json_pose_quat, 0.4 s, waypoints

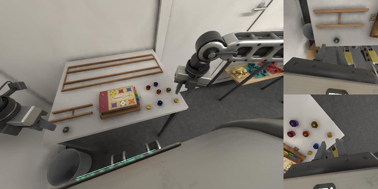R 299 -271 863, 0 0 -100, -54 -84 0, 32. L 304 280 864, 0 0 -100, -29 -96 0, 34. Base. Head -17 55. Camera 109 -21 1209, 55 -17 -82, -29 -96 0
{"right": {"position": [0.299, -0.271, 0.863], "rotation": [0.000, -0.960, 0.279, 0.001], "gripper": 0.032}, "left": {"position": [0.304, 0.280, 0.864], "rotation": [0.001, -0.989, 0.145, 0.001], "gripper": 0.034}, "base": [0.000, 0.000, 0.000], "head": [-0.297, 0.960]}

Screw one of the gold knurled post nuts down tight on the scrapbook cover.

{"right": {"position": [0.302, -0.269, 0.794], "rotation": [0.000, -0.962, 0.275, 0.001]}}
